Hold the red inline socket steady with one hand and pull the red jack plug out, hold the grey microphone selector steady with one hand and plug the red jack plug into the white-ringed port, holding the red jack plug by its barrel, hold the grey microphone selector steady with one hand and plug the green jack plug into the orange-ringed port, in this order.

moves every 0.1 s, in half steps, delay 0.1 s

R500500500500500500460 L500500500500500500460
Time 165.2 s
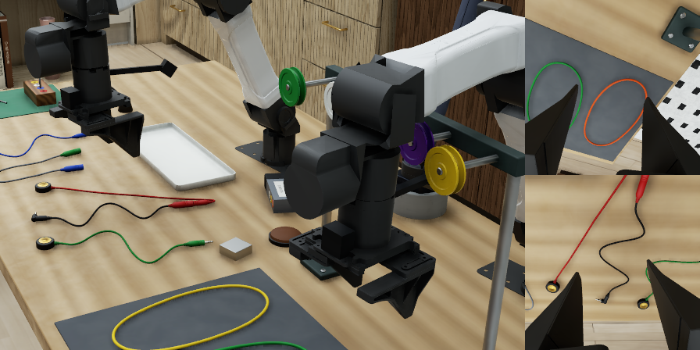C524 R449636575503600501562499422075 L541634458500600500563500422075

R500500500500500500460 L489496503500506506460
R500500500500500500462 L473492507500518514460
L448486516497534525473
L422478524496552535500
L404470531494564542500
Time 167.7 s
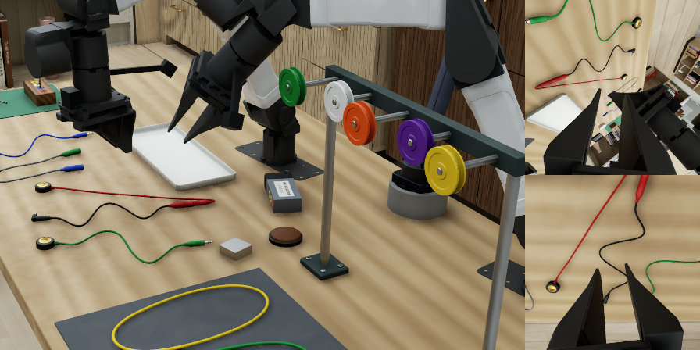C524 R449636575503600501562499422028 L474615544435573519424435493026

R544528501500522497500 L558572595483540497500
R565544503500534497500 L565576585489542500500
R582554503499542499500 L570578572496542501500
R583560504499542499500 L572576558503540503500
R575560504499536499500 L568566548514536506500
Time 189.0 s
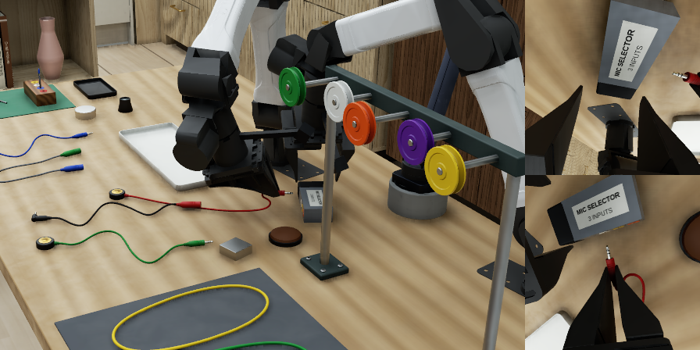C524 R513654573533590527495531405008 L528651586496592539400497496066

hold
hold
hold
hold
hold
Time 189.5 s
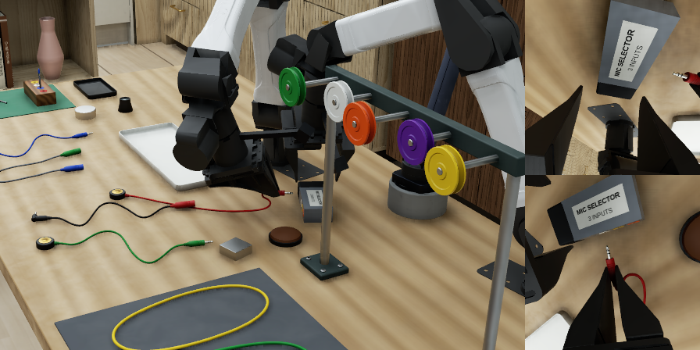C524 R513654573533590527495531405008 L528651586496592539400497496066

hold
hold
R503508506501496499500 L494506511499500501500
R501518510503490497500 L490510518500500503500
R503528514503486497500 L489516523
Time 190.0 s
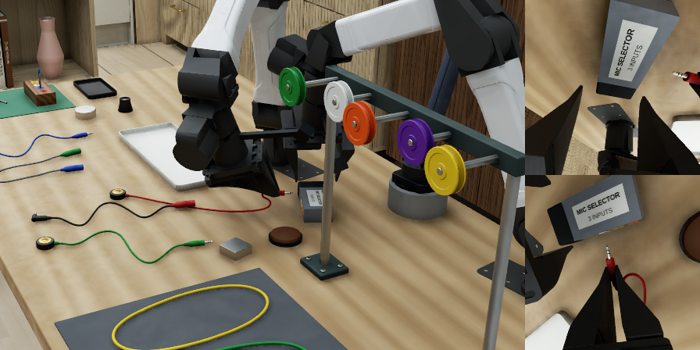C524 R513654573533590527495530405008 L528651587495592539400497496066

R506532511503488497500 L492522523
R509528508 L496532516
R511520503501498499500 L501540507499500499500
R510510501 L503538500
R506504500499500499500 L503532497
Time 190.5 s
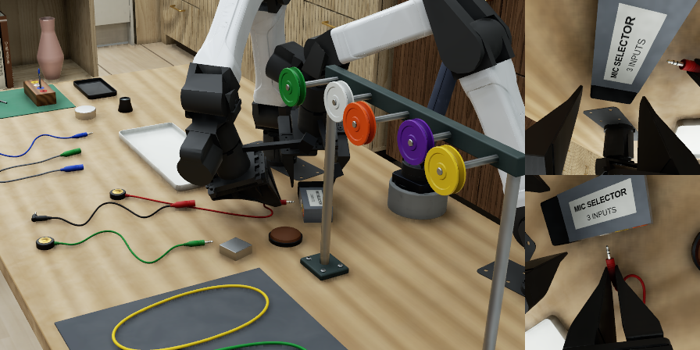C524 R514659574532590530502531405008 L527655590495592540400496496066

L506524497
hold
hold
hold
L503514497497500497460
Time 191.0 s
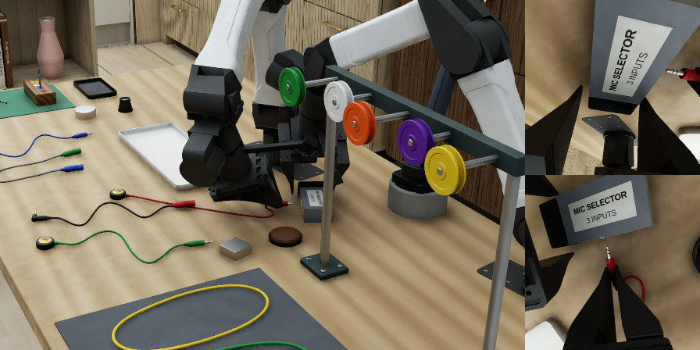C524 R514660574532590530502531405008 L527658590495592540400496496066

L503512497497500497460
L504512499497500497460
L504510499499500499490
L504510499499500499490
L503510497499500499490
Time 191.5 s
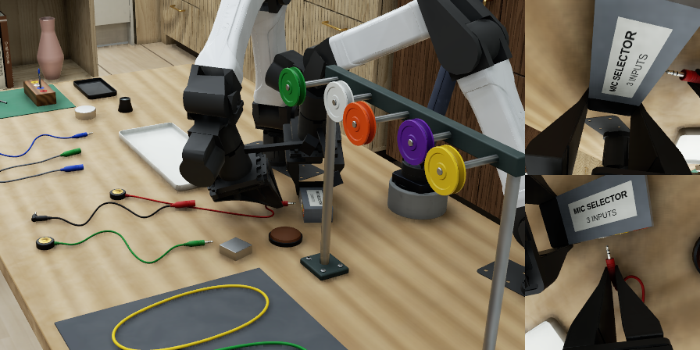C524 R514660574532590530502531405008 L527658590495592540400496496047

hold
hold
hold
hold
R503500500499500501500 L513528487491500494500
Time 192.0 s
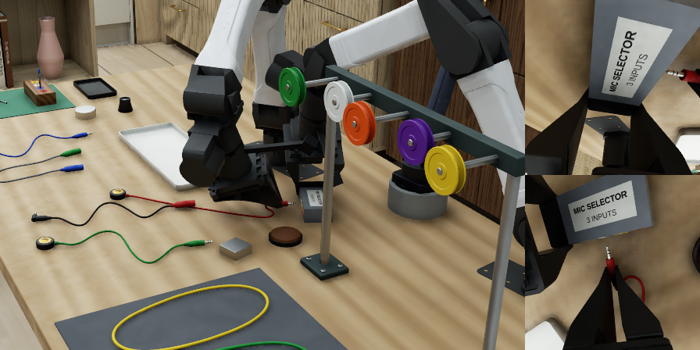C524 R514660574532590530502531405008 L527658590495592539400496496048

R506498500499498504500 L523546477486500489500
R506498500 L531560466482500485500
R506498500497498503500 L538570459477500480500
R506498500 L541572459476500479500
L539572457
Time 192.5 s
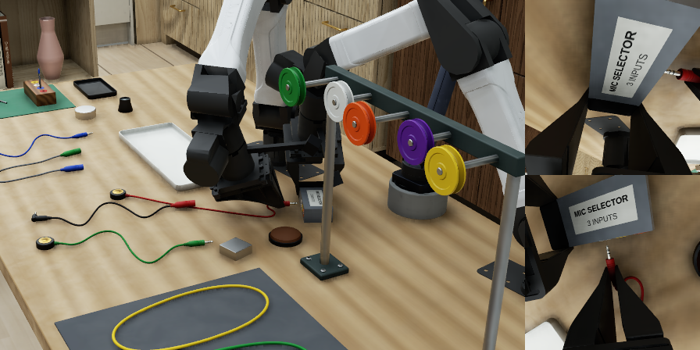C524 R515660574531590530503531405008 L527659590495592539400496497048

hold
R500498500
hold
R503498500497500503500
R507498499
